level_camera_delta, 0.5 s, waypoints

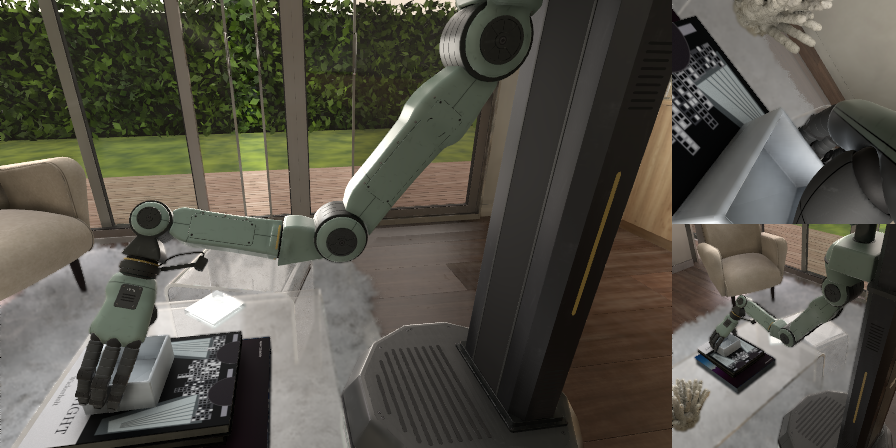R -375 490 498, -33 94 -4, 15 1 -99, 115, tips 20 -10 147, 27 128 146, 5 123 150, -16 123 145. Camera 1003, 0 40 92, 100 1 0

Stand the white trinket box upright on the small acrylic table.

R501468507500500500489t500518503i500487504m500486501r500492501
